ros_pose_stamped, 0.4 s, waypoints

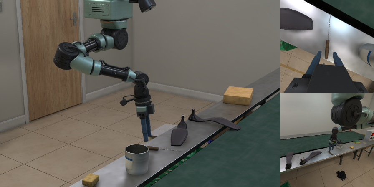R 295 -76 61, 13 5 -99, 35 -94 0, 40. Camera 1156 -1328 696, -56 78 -29, 81 58 1
pose: {position: {x: 0.2951, y: -0.0758, z: 0.0613}, orientation: {x: -0.982, y: -0.176, z: -0.069, w: 0.012}}
gripper: {position: 0.0400}

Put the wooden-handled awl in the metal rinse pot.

pose: {position: {x: 0.2928, y: -0.0767, z: 0.0559}, orientation: {x: -0.982, y: -0.176, z: -0.069, w: 0.012}}
